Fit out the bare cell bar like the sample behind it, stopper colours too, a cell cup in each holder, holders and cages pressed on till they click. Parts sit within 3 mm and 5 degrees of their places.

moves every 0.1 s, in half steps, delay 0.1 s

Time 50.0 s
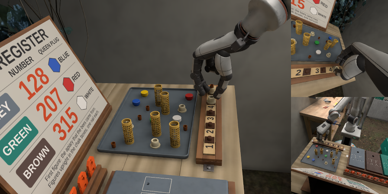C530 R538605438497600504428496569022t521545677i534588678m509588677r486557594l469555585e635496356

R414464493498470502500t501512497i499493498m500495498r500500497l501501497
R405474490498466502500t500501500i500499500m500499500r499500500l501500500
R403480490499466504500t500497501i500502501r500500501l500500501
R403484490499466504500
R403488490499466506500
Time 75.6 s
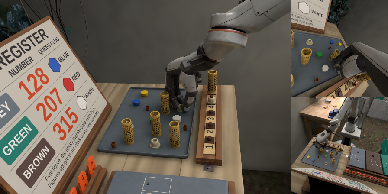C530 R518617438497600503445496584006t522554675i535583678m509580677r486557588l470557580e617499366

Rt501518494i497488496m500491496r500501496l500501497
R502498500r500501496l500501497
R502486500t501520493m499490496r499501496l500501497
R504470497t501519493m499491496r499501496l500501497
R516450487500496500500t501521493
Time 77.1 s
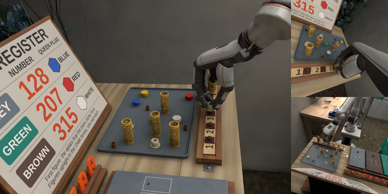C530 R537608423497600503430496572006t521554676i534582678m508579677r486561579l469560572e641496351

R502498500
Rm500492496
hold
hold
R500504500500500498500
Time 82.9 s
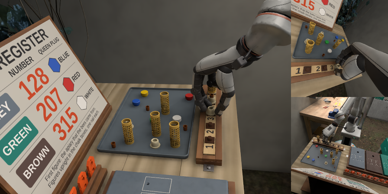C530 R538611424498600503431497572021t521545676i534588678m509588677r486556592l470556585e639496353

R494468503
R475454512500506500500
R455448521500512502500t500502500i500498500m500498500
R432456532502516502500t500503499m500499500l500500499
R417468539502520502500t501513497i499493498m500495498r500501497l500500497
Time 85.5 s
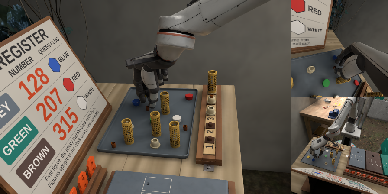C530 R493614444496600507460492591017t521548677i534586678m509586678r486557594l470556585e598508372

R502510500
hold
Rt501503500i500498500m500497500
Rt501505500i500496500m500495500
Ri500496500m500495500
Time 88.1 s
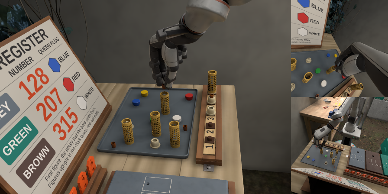C530 R509595437494600508449490585001t521555677i534580679m509574677r486558587l470557578e620498362

R595510459498478498500
R591516462498480498500
R580526468498482498500
R559534477498486498500
R534536487
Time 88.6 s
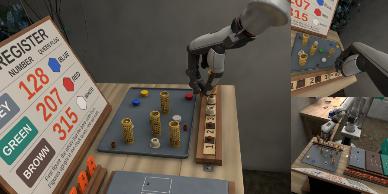C530 R534599427493600507433490574001t521555677i534580679m509574677r486558587l470557578e642496350

R511530494
R502516498498500498500
hold
hold
hold
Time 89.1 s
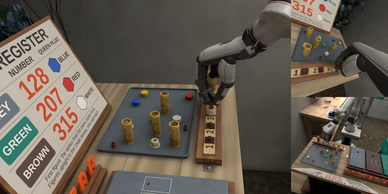C530 R538605425493600505431492572001t521555677i534580679m509574677r486558587l470557578e643496349

hold
R500506500498500500500
R500510502496500501500
R500510502496500501500
R502506500
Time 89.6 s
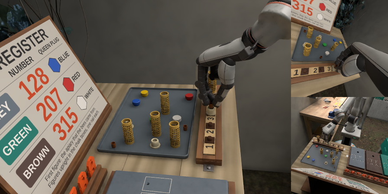C530 R538607425493600503431493572001t521555677i534580679m509574677r486558587l470557578e642496350

R502502500
hold
hold
Rt502503499i499496499
Rt501501500i500499500
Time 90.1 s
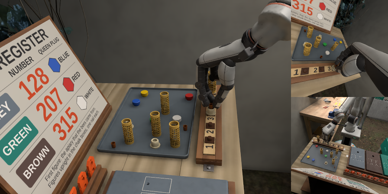C530 R538607425493600503431493572001t521555677i534580679m509574677r486558587l470557578e642496350

Rt500499500i500501500m500501500
Rt500499500i500501500m500502500
Rt500498500i500502500m500503500
Rt500497500i500502500m500503500
Rt500495499i500505499m500506500r500500501l500500501
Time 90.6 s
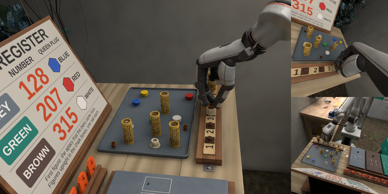C530 R538607425493600503431493572005t521553677i534582679m509577677r486558587l470557578e642496350

Rt500494499m500508500r500500503l500500502
Rt501496500r500498504
Ri499500500m500504501r500499504l500500502
Rl500500502
Ri500499500r500500502l500500502
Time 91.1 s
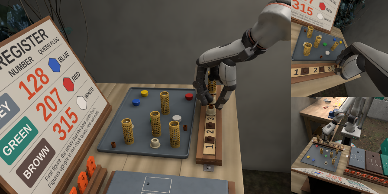C530 R538607425493600503431493572018t521547677i534586678m509586678r486557591l469557581e642496350

Rr500500502l500500502
Rl501499502
hold
R500496500
R498484500l500499501
R493468497
R470454490500498500500
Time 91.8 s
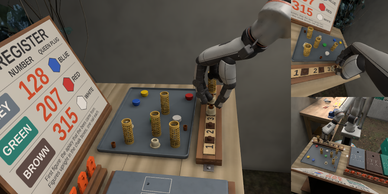C530 R538605425493600503431493572018t521547677i534586678m509586678r486557594l470555585e642496350

R445448482500498498500t500498500i500502500m500502500
R421458473499498496500t500495500i500506500m500505500
R408468469500496498500i500505500
R400476466500496498500m500503500
R400480466498496498500
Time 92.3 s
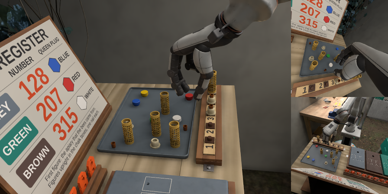C530 R519594419495600503429495570027t521542677i534591678m509590678r486557594l469555585e637496353

R400486466498494500500
R398488467
R400492466500496500500
R404496468500496500500
R413506471500496502500
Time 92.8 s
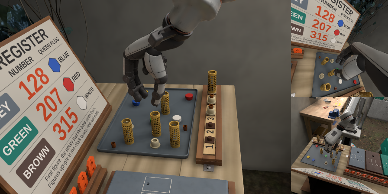C530 R492591409498600502426497567027t521542677i534591678m509591678r486557594l469555585e617498360

R432516478498496502500
R462524488
R490526498
R504516501
hold
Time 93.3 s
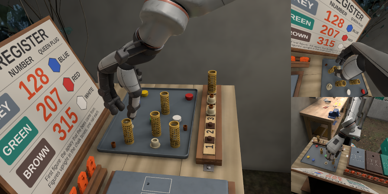C530 R479596405498600501425498566027t521542677i534591678m509591678r486557594l469555585e604503362

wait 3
R502498500
hold
hold
R504496501
hold
hold
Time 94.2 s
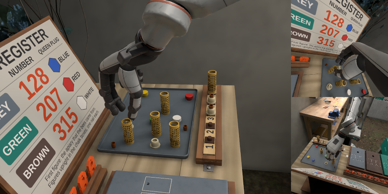C530 R479596405497600501425497566027t521542677i534591678m509591678r486557594l469555585e604503362

R502500500
R502502500
R502510500
R502522500
R504536501502502500500
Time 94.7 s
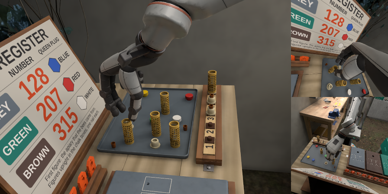C530 R479598405497600501425497566027t521542677i534591678m509591678r486557594l469555585e604503362

R504542501
R502540500500500500500
R502534500
R502524500
R502514500
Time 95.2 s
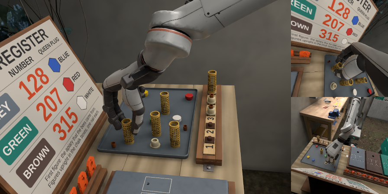C530 R479609405498600501425498566028t521542677i534591678m509591678r486557594l469555585e601505362

hold
hold
hold
Rt500507500i500494500m500495500
hold
Rt500507500i500494500m500495500
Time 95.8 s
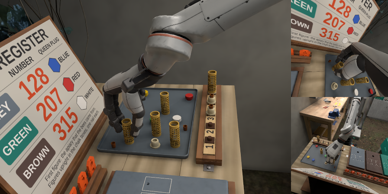C530 R479610405498600502425497566021t521546677i534588679m509588678r486557594l469555585e600505363

Rt500501500i500498500m500495500
Rt501508498i499496499m500497499l501500499
Rt502520493i498490496m500493496r500501497l501501497
Rt503531488i497485494m499488493r500500496l501501496
Rt503532488i497484494m499486493r500500496l501501496
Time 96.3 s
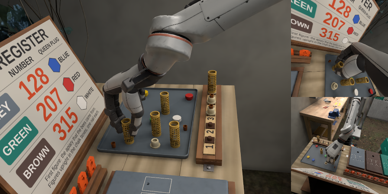C530 R479610405498600502425497567015t521549677i534585678m509586678r486557592l470556583e600505363

Rr499500496l501501496
Rr499500496l501501497
Rr500501496l500501497
Rr500501496l500501497
hold
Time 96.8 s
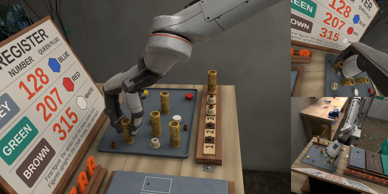C530 R479610405498600502425497567014t521550676i534585678m508585677r486557585l470557577e600505363

R502490502r500501496l500501497
R502476502
R507456503r499501497l500501497
R513434504r499502498
R528422514500502500500
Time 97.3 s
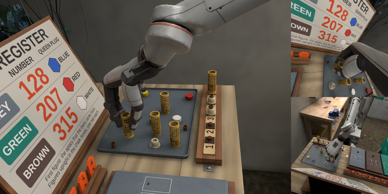C530 R480603406498600502425497567014t521550676i534585678m508585677r486558580l469559573e602504362

R548426525500506500500
R568440536500508500500
R579458543500508500500
R588476546500508498500
R592486549500508498500
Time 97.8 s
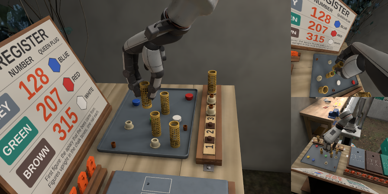C530 R496588414497600502429496571014t521550676i534585678m508585677r486560580l469559572e617499360

R594492549500510500500
R592498547500510500500
R590502547500508498500
R592506549500508498500
R590512547500510498500
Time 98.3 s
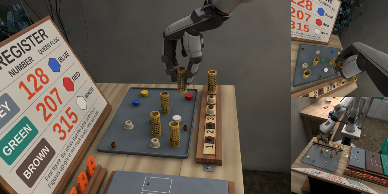C530 R520587427496600502435496576014t521550676i534585678m508585677r486560580l469559572e633496356

R590518547502510498500
R577528541502508498500
R555540528500506498500
R533544515
R513536506
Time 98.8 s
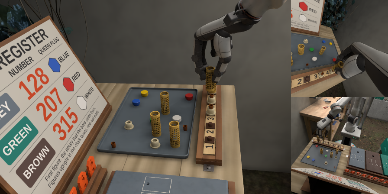C530 R540595438496600501441496580014t521550676i534585678m508585677r486560580l469559572e640496351

R504522501
R500510498
hold
hold
hold
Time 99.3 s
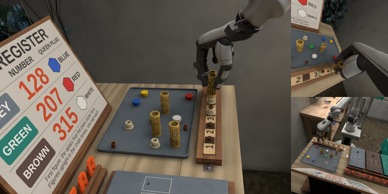C530 R540599438497600502441497580014t521550676i534585678m508585677r486560580l469559572e639496352

hold
hold
hold
R500500502
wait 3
R502504498502500502500
R502508498
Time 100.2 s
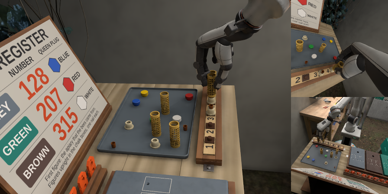C530 R540599438497600502441496581014t521550676i534585678m508585677r486560580l469559572e638496353

R502508498500502502500
R500508498
R500508498
R500508500
hold
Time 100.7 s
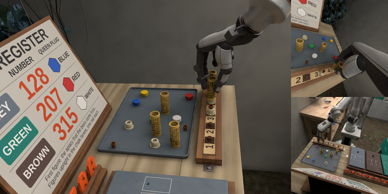C530 R540602438496600503441495581014t521550676i534585678m508585677r486560580l469559572e638496353

R502500500
hold
hold
R500504500
R500508500
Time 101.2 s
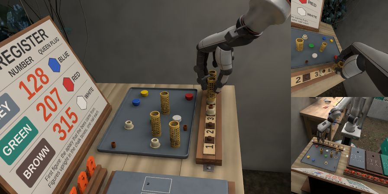C530 R540602438496600503442495581014t521550676i534585678m508585677r486560580l469559572e638496353

R500510500t503530489i497483494m500487495r500502499
R500508500
R502510500
R502514500
R502518500
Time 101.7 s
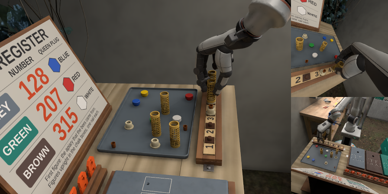C530 R540604438495600503441495581014t521550676i534585678m509585678r486561579l469559572e637496354

R502522498
R502524498
R502528500498500498500
hold
hold
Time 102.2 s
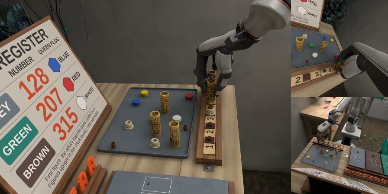C530 R540605438495600503441494581014t521549677i534584678m509585677r486561579l469559572e637496354

R502518500
R502512500
R502506500
R502500498
R502494498
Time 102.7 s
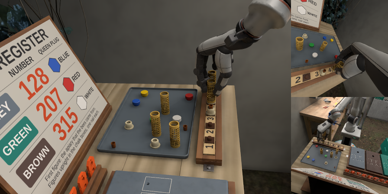C530 R540604438495600503441495581014t521549677i534584678m509585677r486561579l469559572e637496354

R502492500t504531488i497485495m499486494
R500492500
hold
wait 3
R502500500
R502502500
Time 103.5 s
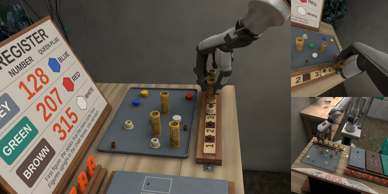C530 R540603438496600502441495581014t521550677i534584678m509585677r486561579l469559572e637496354

R502504500
Rt503523492i497488496m500490496
Rt501508498i499496499m500496499
R500500498t500499500i500501500m500501500
Rt500499500i500501500
